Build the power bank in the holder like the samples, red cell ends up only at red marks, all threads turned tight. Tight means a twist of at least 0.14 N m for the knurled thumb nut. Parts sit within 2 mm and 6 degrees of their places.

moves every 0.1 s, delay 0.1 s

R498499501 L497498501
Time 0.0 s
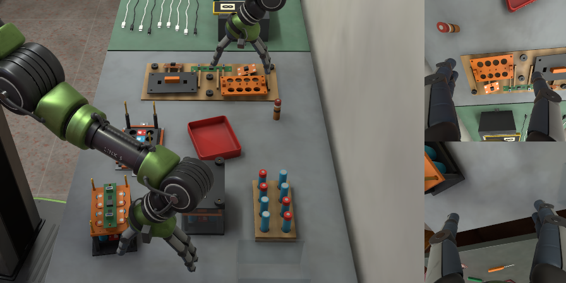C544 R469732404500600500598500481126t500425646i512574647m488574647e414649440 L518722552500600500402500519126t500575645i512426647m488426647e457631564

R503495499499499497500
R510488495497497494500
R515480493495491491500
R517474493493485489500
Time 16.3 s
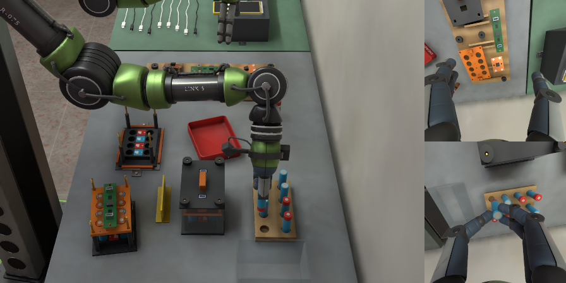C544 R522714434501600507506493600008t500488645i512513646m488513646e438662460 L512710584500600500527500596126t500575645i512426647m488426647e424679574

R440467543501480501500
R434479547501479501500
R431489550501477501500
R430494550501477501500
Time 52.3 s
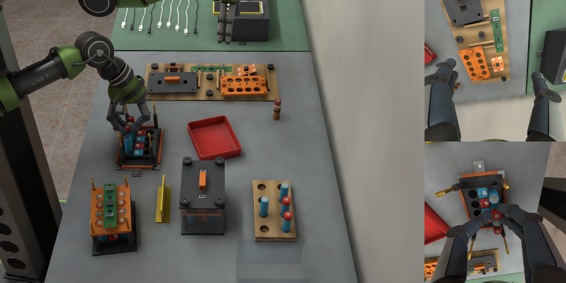C544 R445731500492600500400492502008t500487645i512511646m488511646e360678454 L512710584500600500527500596126t500575645i512426647m488426647e424679574

hold
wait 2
R497503500500500500500
hold
hold
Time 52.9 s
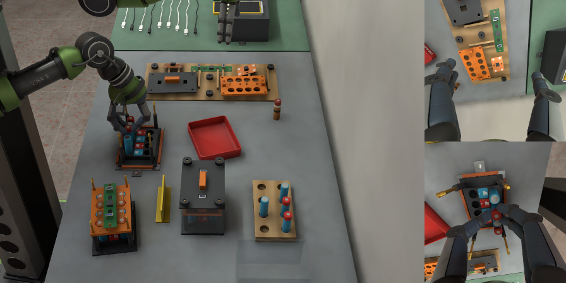C544 R446732500492600500400492502007t500487645i512511646m488511646e360678454 L512710584500600500527500596126t500575645i512426647m488426647e424679574

hold
R498497499m500492497
R498491499
R498491499
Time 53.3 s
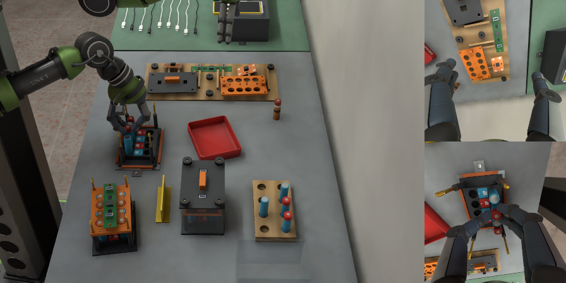C544 R445731500492600500400492502007t500487645i512511646m488511646e359678454 L512710584500600500527500596126t500575645i512426647m488426647e424679574

R499492500
hold
hold
hold
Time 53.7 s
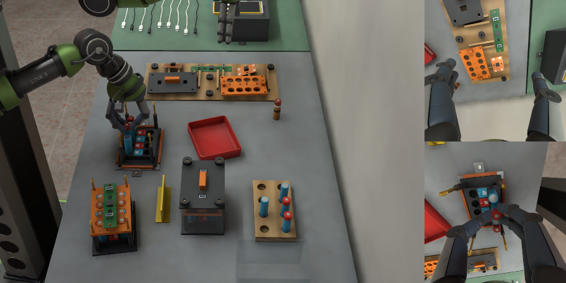C544 R445729499492600500400492502008t500487645i512511646m488511646e359678454 L512710584500600500527500596126t500575645i512426647m488426647e424679574

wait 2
R501500500
R503501501
R502503501
R501505501
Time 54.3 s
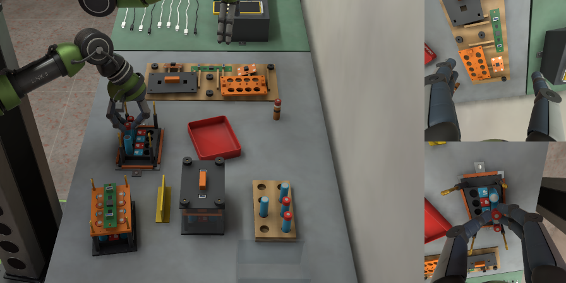C544 R446729500492600500400492502008t500487645i512511646m488511646e360678454 L512710584500600500527500596126t500575645i512426647m488426647e424679574

R500506500
R499506500
R499505500
R499504500
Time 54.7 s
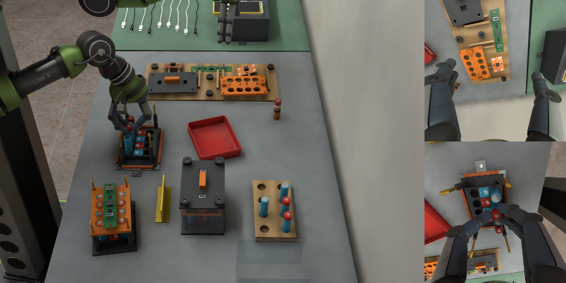C544 R446731500492600500400492502008t500487645i512511646m488511646e360678454 L512710584500600500527500596126t500575645i512426647m488426647e424679574

Rt500510497i500491497m500493498
R499501500t500508497i500493497m500495498
hold
Rm500494498
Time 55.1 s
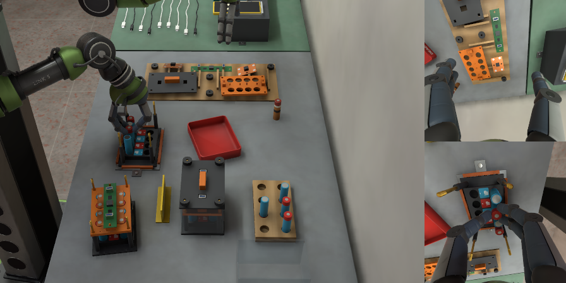C544 R446732500492600500400492502008t500487645i512512646m488512646e360678454 L512710584500600500527500596126t500575645i512426647m488426647e424679574

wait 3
R499503500
R499505500
R499506500
R499505500t500506498i500494498m500495498
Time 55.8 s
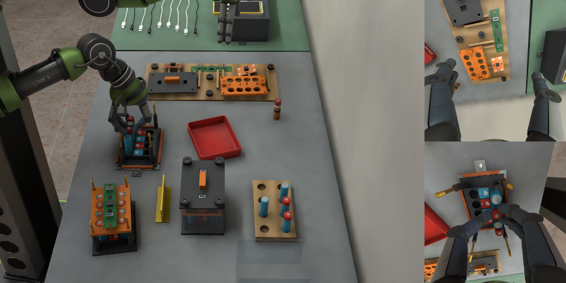C544 R446733500492600500400492502008t500487645i512512646m488512647e360678454 L512710584500600500527500596126t500575645i512426647m488426647e424679574

Rt500502499i500498499m500498499
Rt500499500i500501500m500501500
Rt500498500i500502500m500502500
Rt500497500i500503500m500504500
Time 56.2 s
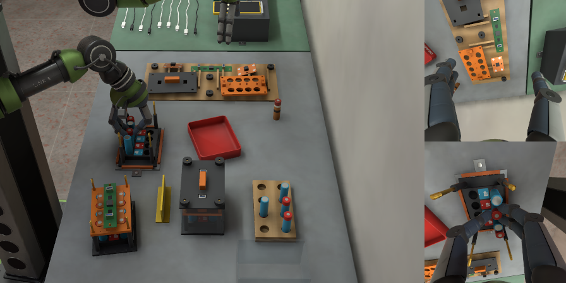C544 R446734500492600500400492502010t500486645i512513647m488512647e360678454 L512710584500600500527500596126t500575645i512426647m488426647e424679574

Rt500496500i500504500m500505500
Rt500495500i500506500m500506500
Ri500504500m500504500
hold
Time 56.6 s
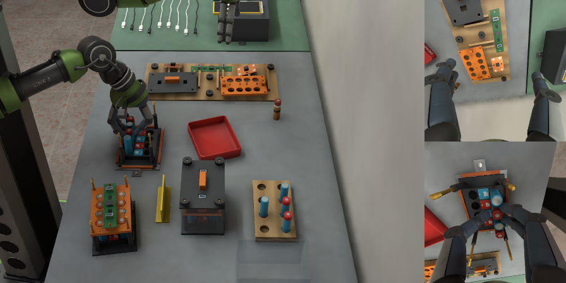C544 R446734500492600500400492502018t500482645i512517647m488517647e360678454 L512710584500600500527500596126t500575645i512426647m488426647e424679574

hold
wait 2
R499498500
R499489499
R500477498
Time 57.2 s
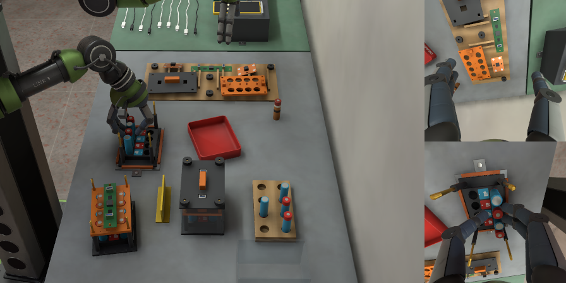C544 R446734500492600500400492502023t500480645i512519647m488519647e360678454 L512710584500600500527500596126t500575645i512426647m488426647e424679574

R505464495500501500500
R513456491500502500500
R528457481500504500500
R543464470500507500500
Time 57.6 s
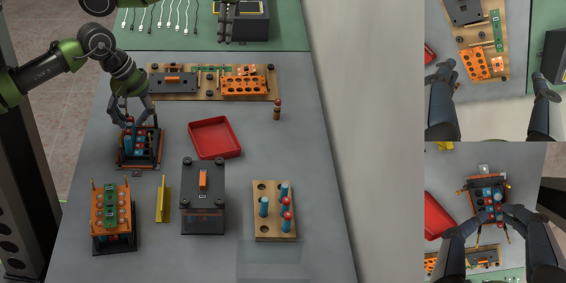C544 R448725499492600500400492503023t500480645i512519647m488519647e361678455 L512710584500600500527500596126t500575645i512426647m488426647e424679574

R555476461500509500500
R562487456500510500500
R566495453500510499500
R567498451499510499500
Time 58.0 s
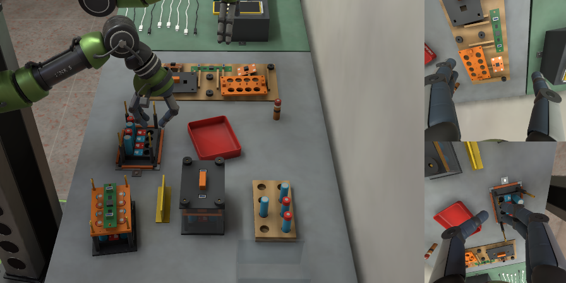C544 R466716486491600502401491513023t500480645i512519647m488519647e370681464 L512710584500600500527500596126t500575645i512426647m488426647e424679574

R567499451499510499500
R567499451499511499500
R568499451499511499500
R568499451499511499500
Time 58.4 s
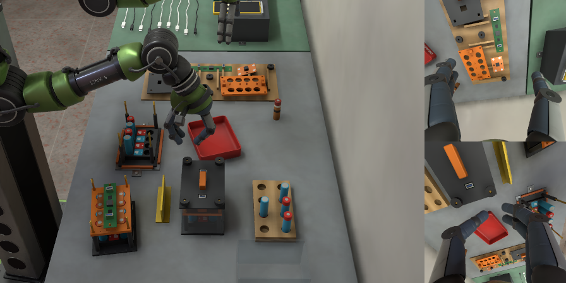C544 R487716471492600502403491524023t500480645i512519647m488519647e388681469 L512710584500600500527500596126t500575645i512426647m488426647e424679574

R568500451499510499500
R567500452500510499500
R566500453500510499500
R562503456499510499500
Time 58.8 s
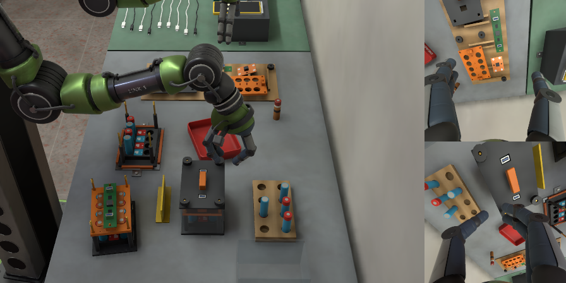C544 R509716455492600503406491534023t500480645i512519647m488519647e409677466 L512710584500600500527500596126t500575645i512426647m488426647e424679574

R552512463499509499500
R539523472
R524529483500504498500
R512529492
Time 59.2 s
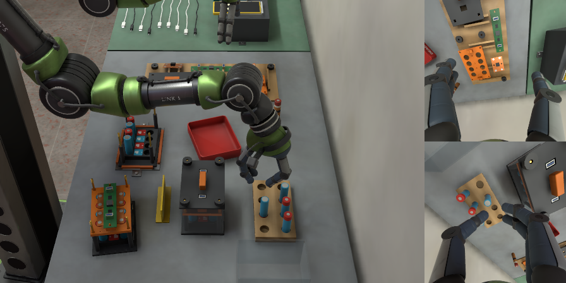C544 R525721444492600504410492543023t500479645i512519647m488519647e426670462 L512710584500600500527500596126t500575645i512426647m488426647e424679574

R504521497
hold
hold
R499502501499500500500
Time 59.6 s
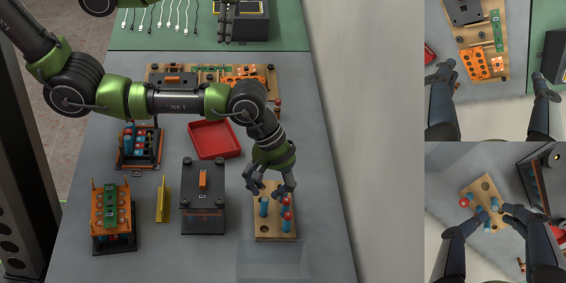C544 R527727442494600504410493544023t500479645i512519647m488519647e429668461 L512710584500600500527500596126t500575645i512426647m488426647e424679574

hold
hold
R499499500
hold
hold
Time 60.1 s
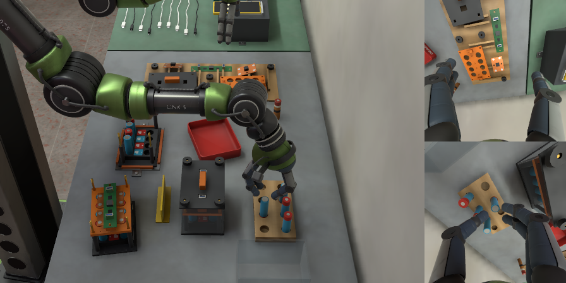C544 R527728442494600503410493544023t500479645i512519647m488519647e429668461 L512710584500600500527500596126t500575645i512426647m488426647e424679574

hold
R499508500
R500516500
R499520500
R499518500t500504500i500496500m500496500
R499512500i500495500m500495500
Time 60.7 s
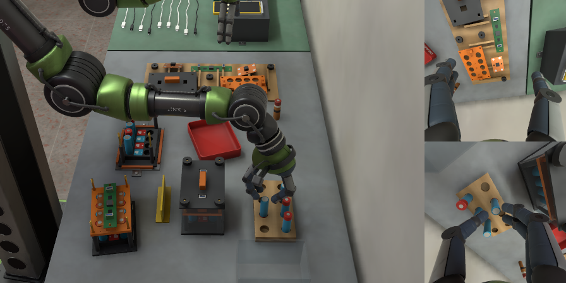C544 R527731442493600503410493544023t500479645i512519647m488519647e430668461 L512710584500600500527500596126t500575645i512426647m488426647e424679574

R499506500t500504500i500495500m500495500
Rt500504500i500495500m500495500
Rt500504500i500495500m500495500
Rt500504500i500495500m500495500
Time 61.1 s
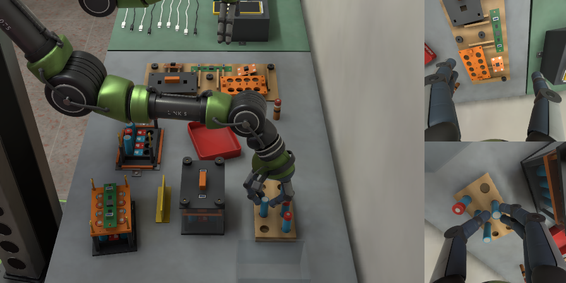C544 R527734442493600503410493544014t500484645i512514647m488514647e430668461 L512710584500600500527500596126t500575645i512426647m488426647e424679574

Rt500501500i500499500m500499500
Rt500505498i500496498m500496498
Rt500510495i500493496m500492496
Rt500513494i500490495m500490495
Ri500491496
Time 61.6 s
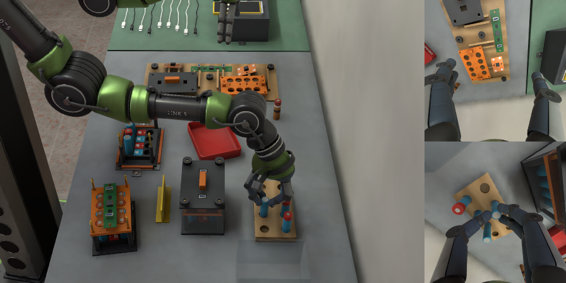C544 R527735442493600503410493544009t500486645i512512646m488512647e430668461 L512710584500600500527500596126t500575645i512426647m488426647e424679574

Ri500491497m500490496
hold
hold
R499498500
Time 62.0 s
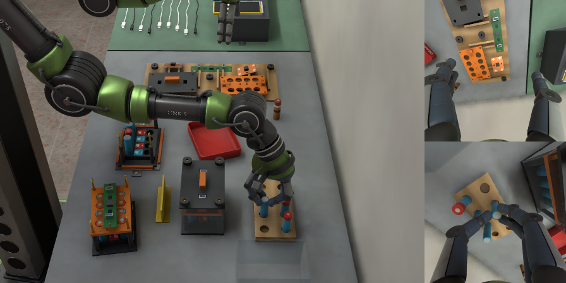C544 R527735442494600503410493544008t500487644i512511646m488512646e430668461 L512710584500600500527500596126t500575645i512426647m488426647e424679574

R499490500
R499480500
R497466501
R494455503
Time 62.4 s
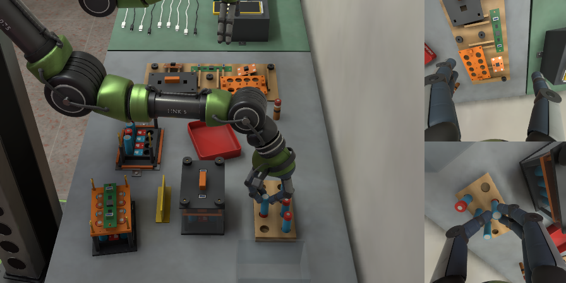C544 R528731442494600503410493544008t500487644i512511646m488512646e430668461 L512710584500600500527500596126t500575645i512426647m488426647e424679574

R487445508
R478440514500499500500
R465443524501498500500
R452452533
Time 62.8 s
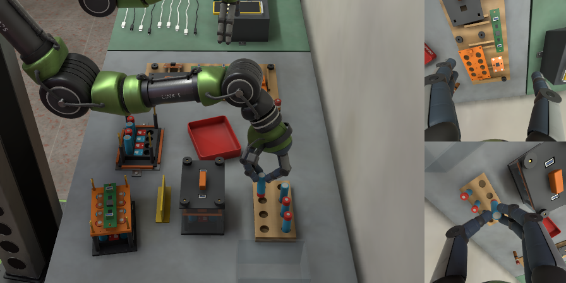C544 R524715445494600503410493543008t500487644i512511646m488512646e427670462 L512710584500600500527500596126t500575645i512426647m488426647e424679574

R441465541501497501500
R434478545500497501500
R431487547500496501500
R430493548
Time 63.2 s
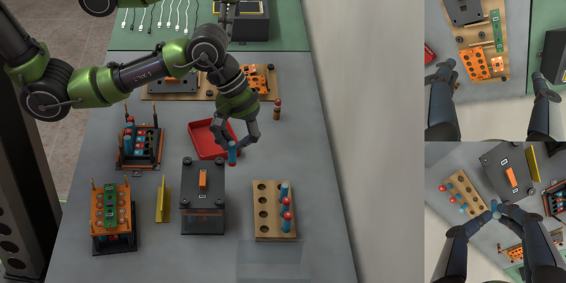C544 R509704456494600503409494541008t500487644i512511646m488512646e414676466 L512710584500600500527500596126t500575645i512426647m488426647e424679574

R430495548501496502500
R430496548
R430496548501496502500
R430497548
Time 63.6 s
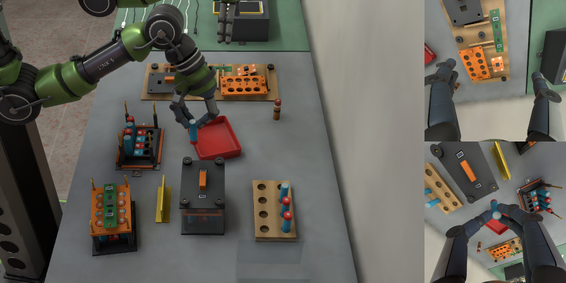C544 R485702473493600503408493537008t500487644i512511646m488512646e396680469 L512710584500600500527500596126t500575645i512426647m488426647e424679574

R432502547500497501500
R436509544500497501500
R448521535
R463532524501498501500
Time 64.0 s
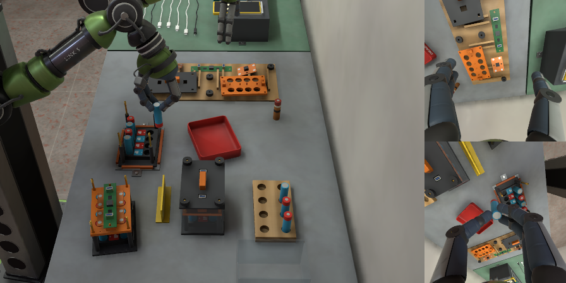C544 R464703488493600503406492534008t500487644i512511646m488512646e379681467 L512710584500600500527500596126t500575645i512426647m488426647e424679574

R478537514
R489534507
R495523503
hold
